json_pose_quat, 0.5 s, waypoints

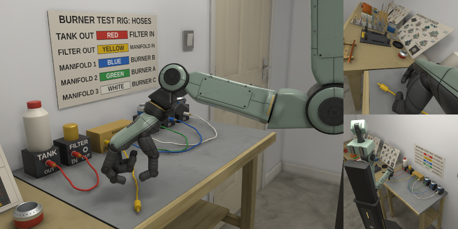R 457 4 41, -7 14 -99, 97 26 -3, 15, tips 22 32 129, 23 81 131, 8 53 89, -13 48 79. Base. Camera 304 675 383, 8 -96 -25, -100 -8 -2
{"arm": {"position": [0.457, 0.004, 0.041], "rotation": [0.068, -0.607, -0.791, -0.034], "gripper": 0.015, "thumb": [0.022, 0.032, 0.129], "index": [0.023, 0.081, 0.131], "middle": [0.008, 0.053, 0.089], "ring": [-0.013, 0.048, 0.079]}, "base": [0.000, 0.000, 0.000]}

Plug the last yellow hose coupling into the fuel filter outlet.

{"arm": {"position": [0.442, 0.040, 0.011], "rotation": [0.063, -0.504, -0.860, -0.048], "thumb": [0.022, 0.031, 0.129], "index": [0.023, 0.080, 0.130], "ring": [-0.013, 0.048, 0.080]}}
